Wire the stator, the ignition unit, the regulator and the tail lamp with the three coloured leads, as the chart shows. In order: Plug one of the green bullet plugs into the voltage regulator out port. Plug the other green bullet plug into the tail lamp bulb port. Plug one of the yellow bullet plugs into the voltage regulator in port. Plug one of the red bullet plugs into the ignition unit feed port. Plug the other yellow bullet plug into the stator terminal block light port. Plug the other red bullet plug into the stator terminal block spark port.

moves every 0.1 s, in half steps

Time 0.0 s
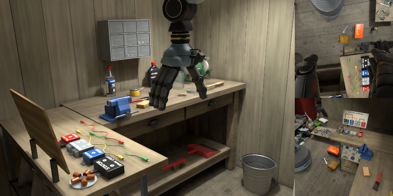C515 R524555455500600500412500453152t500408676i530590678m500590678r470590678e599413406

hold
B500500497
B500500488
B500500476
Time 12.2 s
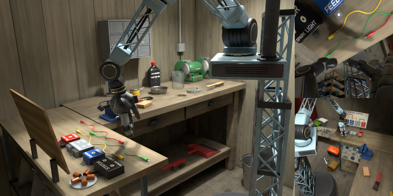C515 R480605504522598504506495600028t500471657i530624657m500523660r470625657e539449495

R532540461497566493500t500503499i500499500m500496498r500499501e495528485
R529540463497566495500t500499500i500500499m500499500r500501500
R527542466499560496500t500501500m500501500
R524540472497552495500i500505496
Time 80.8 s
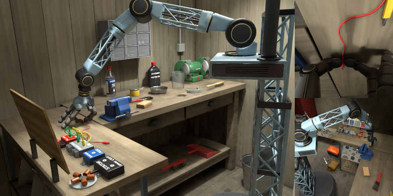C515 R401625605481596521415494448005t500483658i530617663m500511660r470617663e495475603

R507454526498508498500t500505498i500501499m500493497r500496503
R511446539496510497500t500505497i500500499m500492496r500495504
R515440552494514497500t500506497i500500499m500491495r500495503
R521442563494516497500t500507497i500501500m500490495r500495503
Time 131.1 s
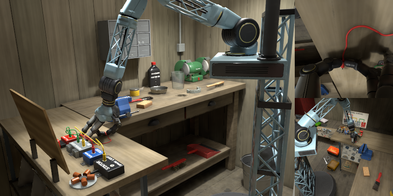C515 R442627557480596520415493448004t500483658i530617663m500511660r470612667e502454552

Rm500471479r500492505
hold
Ri500492506r500494504
R502500502
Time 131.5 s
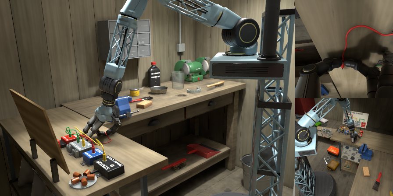C515 R442627557480596520415493449004t500483658i530616664m500511660r470604673e502454552

R502494502
R504484499501504496500i500492505r500500499
R508476491499510496500
R514470480493518497500t500517489i500494504m500475482r500499500
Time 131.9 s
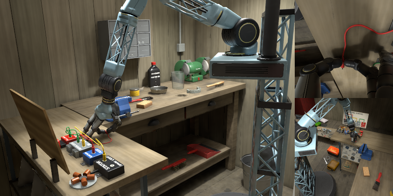C515 R443623556482596520413494452004t500483658i530607670m500511660r470601674e503452555

R523468466487528495500t500514491i500492505m500479486r500493503
R531470455480540496500t500510494i500492505m500484490r500491504
R539474442474550495500t500512493i500497502m500482488r500494503
R543478435468556498500t500514492m500479486
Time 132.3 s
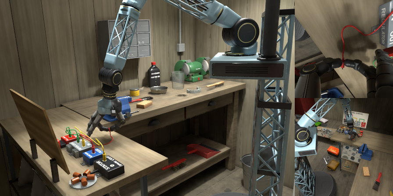C515 R449617546489599511403491480004t500483658i530601675m500511660r470593677e505445561

R546480429465560502500t500516490i500502498m500476483
R548482428462560505500t500517489i500504498m500474481r500501499
R549482424462558509500t500519487i500502499m500472478
R549482424461556513500i500499500
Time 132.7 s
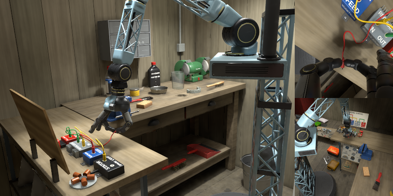C515 R459613530485598490404488527004t500483658i530605672m500511660r470593677e510438561

R547484423462556517500i500501499
R545484425466552520500i500501499
R542486427469548523500i500498501
R537486432473546525500e537500393
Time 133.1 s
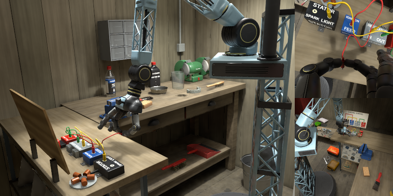C515 R469609513464590475425488565004t500483658i530603673m500511660r470594676e516434546

R532488437477542526500e538510387
R531488435480540529500i500497501e535520391
R531488435482540531500e538530387
R531490435483538533500i500498501e543540382
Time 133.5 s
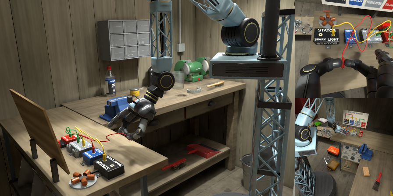C515 R475606499440577477452488587004t500484658i530599675m500511660r470594676e524438523

R525490432485538536500i500496501e548550379
R515492430487542538500
R506494426488544542500e542578386
R491498421489544549500e535598393
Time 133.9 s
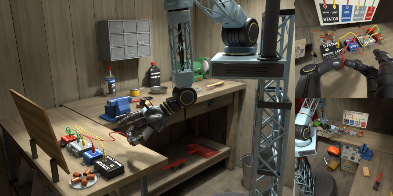C515 R478603485417555492483490598004t500484658i530595676m500511660r470594676e533450499

R472500423492546551500e534616398
R459506429497542550500
R453512438497538546500
R456514453499530538500
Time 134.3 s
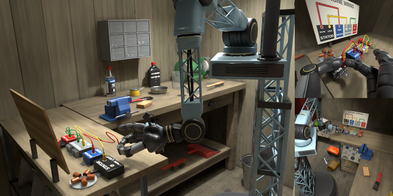C515 R469604471405523519518494598004t500484658i530595676m500511660r470594676e539474482

R464514465501520529500
R478512477501512518500
R490510490t500518488i500499501m500472480
R494506497499500504500t500516489m500475482r500499500
